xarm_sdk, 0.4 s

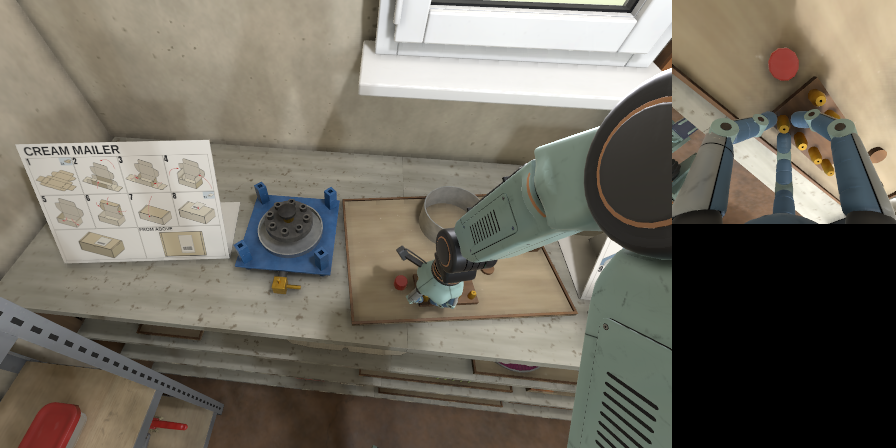R 393 138 860, 11 4 -99, 67 -74 5, 20, tips 0 -18 146, 16 9 146, -15 9 146. Base. Camera 40 234 1545, 56 20 -81, 33 -94 0
arm.set_servo_cartesian([392.6, 138.1, 859.7, 177.2, -6.2, 42.2])
arm.set_gripper_position(120)
arm.move_thumb(0.0, -18.1, 146.0)
arm.move_index(15.9, 9.0, 145.6)
arm.move_middle(-15.2, 8.8, 145.9)
base.move(0.0, 0.0, 0.0)

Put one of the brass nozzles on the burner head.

arm.set_servo_cartesian([392.7, 138.0, 858.8, 177.2, -6.2, 42.2])
arm.set_gripper_position(76)
arm.move_thumb(0.0, -14.0, 145.9)
arm.move_index(12.4, 7.2, 145.9)
arm.move_middle(-11.4, 6.6, 145.7)
